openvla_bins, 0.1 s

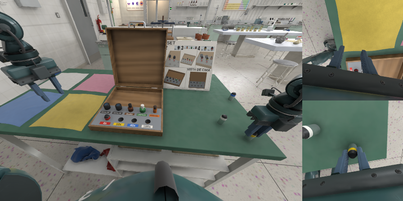R 390 124 384, 0 77 64, 100 6 -7, 22. L -372 -23 383, 0 76 64, 41 -59 70, 41. Base. Head 6 40. Camera 1182, 0 -77 -64

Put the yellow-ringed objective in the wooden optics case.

128 125 126 128 128 127 40 128 128 128 128 126 126 95 128 128 128 128 128
